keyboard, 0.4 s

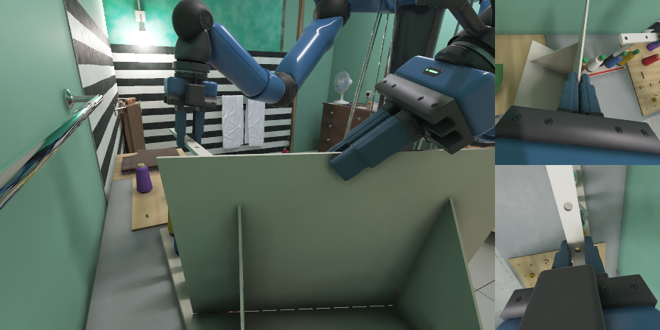R -121 140 503, -9 99 -8, -89 -12 -44, 24. L 105 90 252, -72 69 11, -3 -18 98, 7. Base. Camera 443, 1 36 93, 100 -2 0

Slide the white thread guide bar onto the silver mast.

R> a7 r19 s61 i5 l4 x23 L> x7
